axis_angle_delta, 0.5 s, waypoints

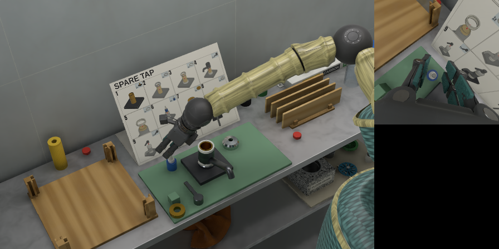R 720 321 110, 41 34 -84, 64 -77 0, 38. Camera -526 697 1390, 69 -25 -67, -38 -92 -5

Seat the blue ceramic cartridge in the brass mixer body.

position: 0.0 0.0 -3.3; rotation: -0.88 0.46 -0.08 0.1
